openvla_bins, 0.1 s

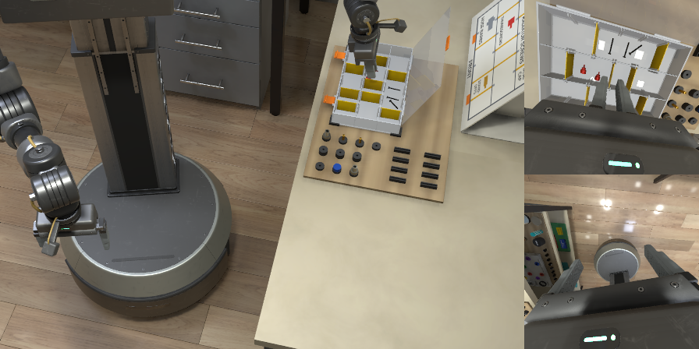R -383 146 1600, -1 57 82, -100 6 -5, 110. L 280 -267 1979, 23 60 77, -22 80 -56, 16. Base. Camera 1554, 1 -57 -82

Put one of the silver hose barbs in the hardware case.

128 128 128 128 128 128 255 118 139 120 129 123 132 44 128 128 128
